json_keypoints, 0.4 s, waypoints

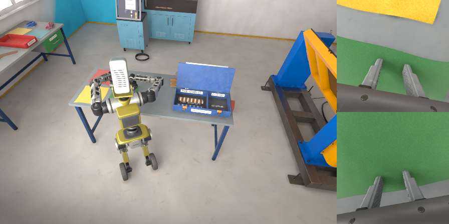R 456 -156 13, 0 0 -100, 87 -50 0, 40. L 565 33 17, 0 0 -100, 87 -50 0, 41. Base. Camera -1125 105 1386, 63 -27 -73, -37 -93 2
{"right": {"points": [455.6, -156.6, 133.1, 429.5, -141.5, 13.1, 481.6, -171.3, 13.1]}, "left": {"points": [564.3, 32.7, 136.5, 591.1, 17.9, 16.6, 538.3, 48.2, 16.5]}, "base": [0.0, 0.0, 0.000]}

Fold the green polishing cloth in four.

{"right": {"points": [455.5, -157.0, 129.6, 428.5, -141.7, 9.9, 480.7, -171.6, 9.4]}, "left": {"points": [565.2, 32.8, 134.1, 591.8, 18.0, 14.1, 539.0, 48.4, 14.1]}, "base": [0.1, 0.0, 0.000]}
